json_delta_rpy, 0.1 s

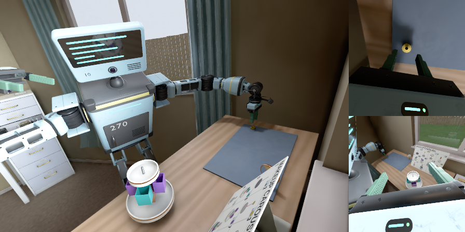R 342 -266 547, 48 81 -34, 87 -49 6, 110. L 407 726 84, 0 -1 -100, 20 -98 1, 49. Base. Camera 965 -141 589, -81 42 -40, 51 85 -14

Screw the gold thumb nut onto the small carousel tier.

{"left": {"position": {"x": 0.1, "y": 0.4, "z": -0.1}}}
